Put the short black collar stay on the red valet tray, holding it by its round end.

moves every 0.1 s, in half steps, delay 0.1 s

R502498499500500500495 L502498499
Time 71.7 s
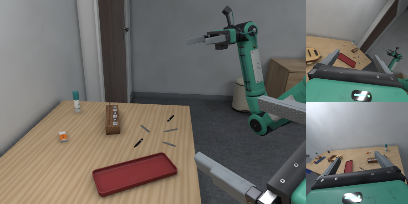C524 R543540470409511461462516591110e621620474 L527543318445508583575462554110e600604222

R494504502501500497500
R481514506502502495489
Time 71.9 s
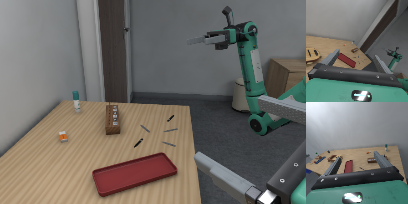C524 R543540470409511461463516591105e621620474 L527543318445508583575462554110e599604222

R459532511507502491500
R436548519509504485488
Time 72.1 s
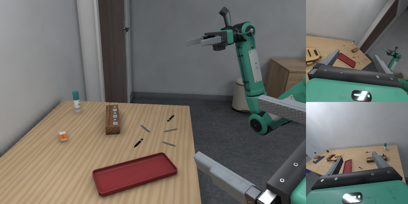C524 R540542471409514461464516592094e621620474 L527543318445508583575462554110e599604222

R422560525511506480500
R416564528512506477488
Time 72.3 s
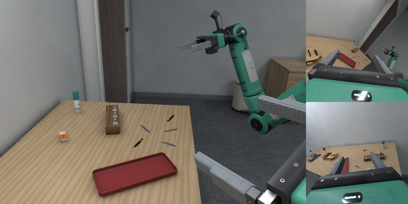C524 R532548473409521463466515593082e621619475 L527543318445508583575462554110e599604222

R416566528512506477500
R416566528512506477488e481474521
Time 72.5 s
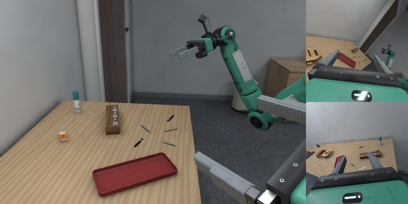C524 R523555476411530466469513594070e621616478 L527543318445508583575462554110e599604222

R416568528512506477500
R416566528513506479488
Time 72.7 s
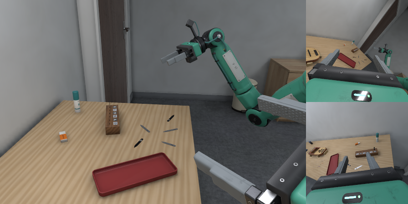C524 R513562479413538469471512595058e619614481 L527543318445508583575462554110e599604222

R418566527513508479500
R420566526512508477489
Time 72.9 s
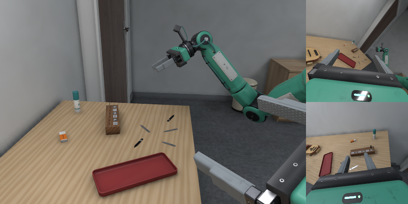C524 R504570482416546472474510596046e616610483 L527543318445508583575462554110e600604222

R417566525512506477500e451464513
R417568525511506480495e441468506
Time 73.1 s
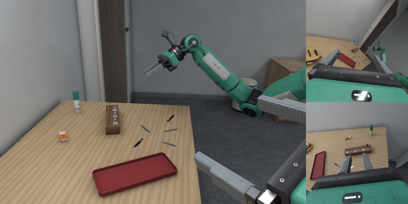C524 R495577485420554476477508597035e613606486 L527543318445508583575462554110e600604222

R419568524513506479500e438470498
R422568521513508479500e432470490
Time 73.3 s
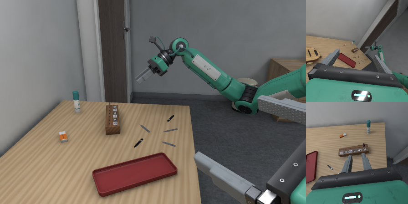C524 R486585488424561480479506598030e607602486 L527543318445508583575462554110e600604222

R427564517511506480500e429472483
R435562511509506481500e433480477
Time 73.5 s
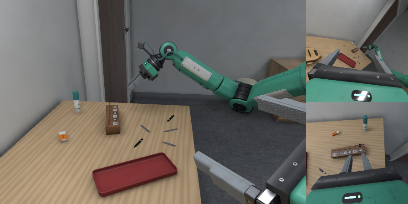C524 R478592490428568484482503598030e600599486 L527543318445508583575462554110e599604222

R450548506509504485500
R468534501507504491500
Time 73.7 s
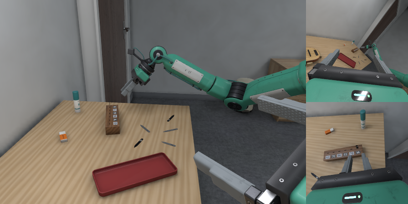C524 R471599491433573487484502599030e593597484 L527543318445508583575462554110e599604222

R485516500
hold
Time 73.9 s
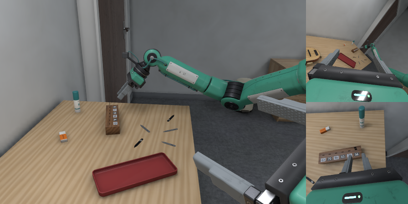C524 R468602491435575490485500599030e589596482 L527543318445508583575462554110e599604222

hold
hold
hold
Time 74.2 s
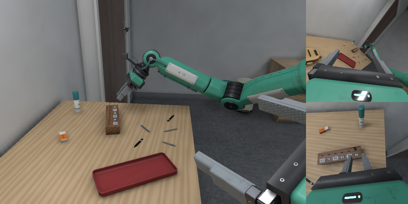C524 R468602491435575490485500599030e589596482 L527543318445508583575462554110e599604222

R503496497
R503494497
R503494497
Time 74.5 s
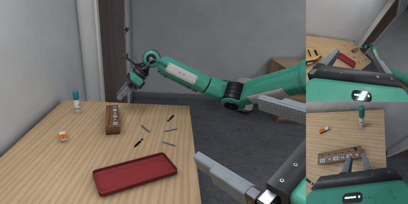C524 R468602491435575490485500599030e589596482 L527543318445508583575462554110e599604222

hold
hold
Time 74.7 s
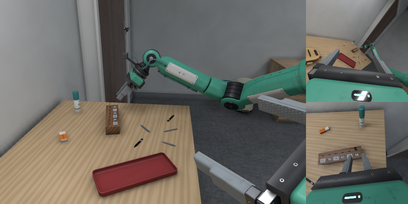C524 R468602491435575490485500599030e589596482 L527543318445508583575462554110e599604222

hold
R497500497500500500497
R489504494
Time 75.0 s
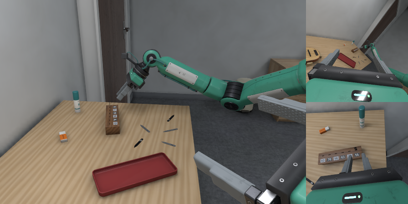C524 R468602491435575490485500599030e589596482 L527543318445508583575462554110e599604222

R478512490502498499500
R472518490502498499497
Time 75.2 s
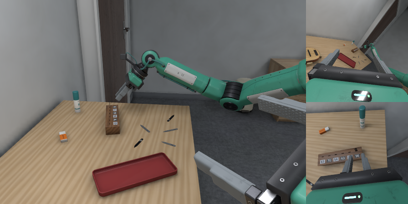C524 R466603490435575490485500599027e588596481 L527543318445508583575462554110e599604222

R470522491
R475522493500500500496
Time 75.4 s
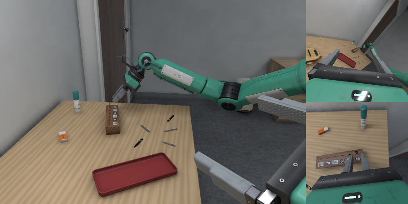C524 R462605490435576490484500599024e585595479 L527543318445508583575462554110e599604222

R484516494
R492508497
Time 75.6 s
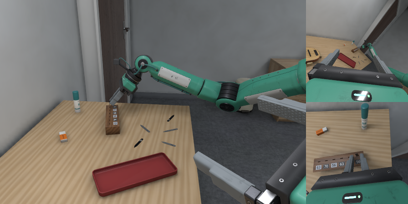C524 R460608489436576489484500599020e583595477 L527543318445508583575462554110e599604222

R497502497
hold
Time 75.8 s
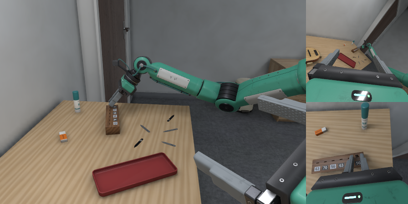C524 R459609489436576490484500599020e582595477 L527543318445508583575462554110e599604222

hold
R504498498500500500497
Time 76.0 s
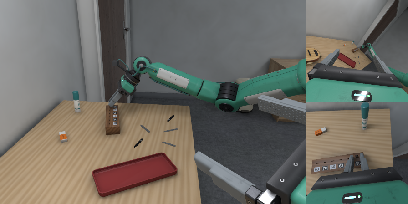C524 R459609489435576490484500599020e582595476 L527543318445508583575462554110e599604222

hold
R502496499500500500497
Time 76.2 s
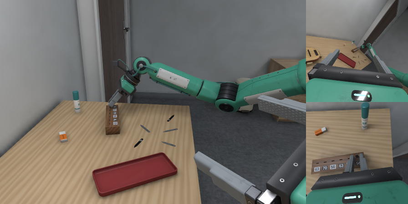C524 R459609489436576490484500599017e582595477 L527543318445508583575462554110e599604222

hold
R502498499500500500497
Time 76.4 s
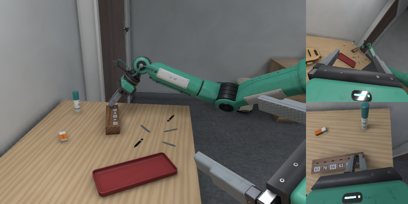C524 R459609489436576490484500599014e582595477 L527543318445508583575462554110e599604222

hold
R502496499500500500497
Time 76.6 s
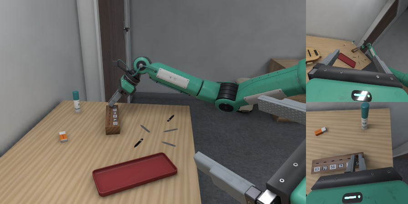C524 R459609489436576489484500599011e582595477 L527543318445508583575462554110e599604222

hold
R503496497
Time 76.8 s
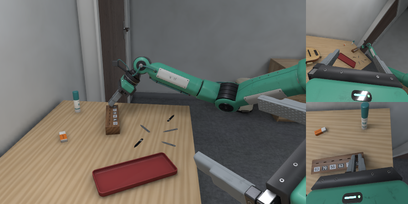C524 R459609489436576489484500599009e581595477 L527543318445508583575462554110e599604222

hold
R502498499500500500497
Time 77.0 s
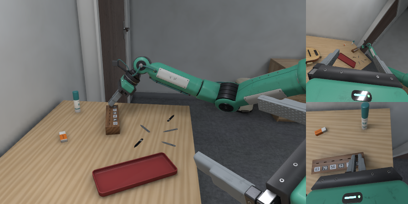C524 R459609489436576489484500599009e581595477 L527543318445508583575462554110e599604222

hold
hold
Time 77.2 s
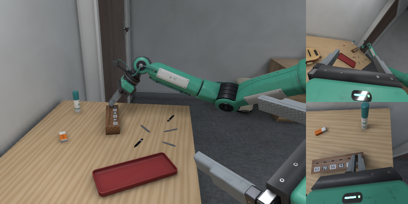C524 R459609489436576489484500599008e582595477 L527543318445508583575462554110e599604222

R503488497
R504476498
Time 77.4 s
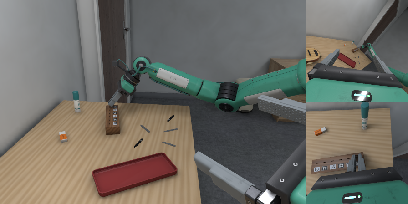C524 R459609489436576489484500599008e581595477 L527543318445508583575462554110e599604222

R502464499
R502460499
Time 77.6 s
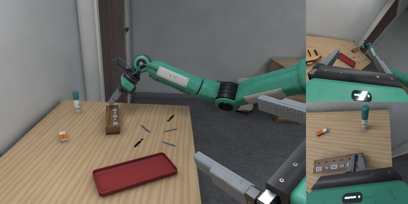C524 R459607489436576489484500599009e581594477 L527543318445508583575462554110e599604222

R502460499500500500506e488488497
R502464499e487490495
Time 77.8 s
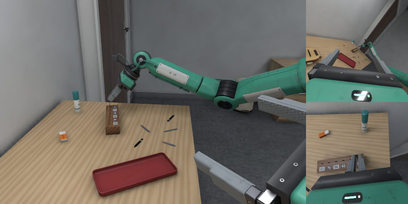C524 R459603489436576489484500599009e580593477 L527543318445508583575462554110e599604222

R501478497
hold
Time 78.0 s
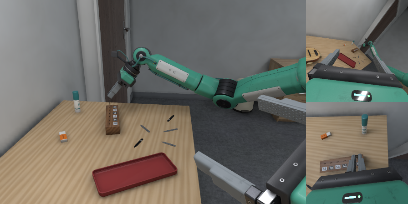C524 R459599489436576489484500599008e579592477 L527543318445508583575462554110e599604222

R502496499
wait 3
R508492483505496502500
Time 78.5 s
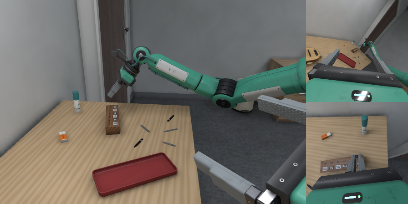C524 R459599489436576489484500599008e579591477 L527543318445508583575462554110e600604222

R515488463512488502500
R525488437527470501500
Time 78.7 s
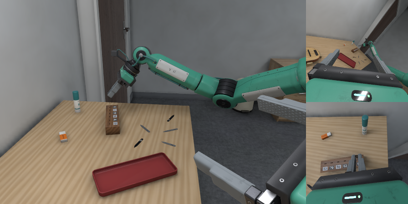C524 R459599488436576490483499598008e580592477 L527543318445508583575462554110e600604222

R531488417541454504500
R535490404548444505500e522510510
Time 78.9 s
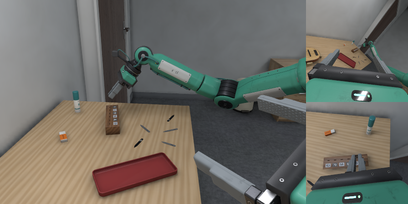C524 R461598482436576490474490596008e582593478 L527543318445508583575462554110e600604222

R536494402550440504500e515504509
R536496406552438504500e511498510
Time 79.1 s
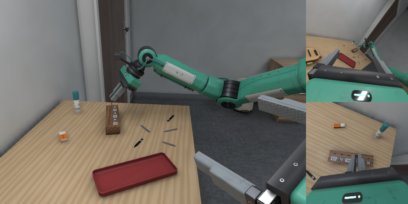C524 R465597472436577492456473586008e585594480 L527543318445508583575462554110e600604222

R534498409554438503500
R534500409554436503500
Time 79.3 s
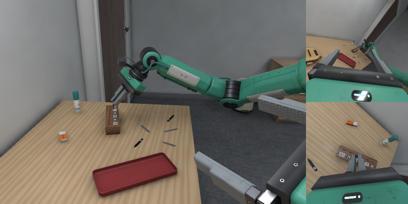C524 R468597462437577492440457567008e586594481 L527543318445508583575462554110e600604222

R533502411551438502500
R533502411551438502500
